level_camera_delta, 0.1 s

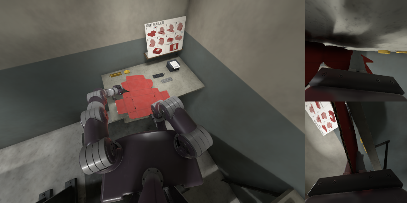R -3 822 429, -37 -1 93, -23 97 -8, 6. L -265 805 635, 57 48 67, -75 -3 66, 0. Base. Camera 855, 0 86 51, 100 0 0

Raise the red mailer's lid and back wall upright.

R500500498500499500494 L508469505516508494500 B500500500
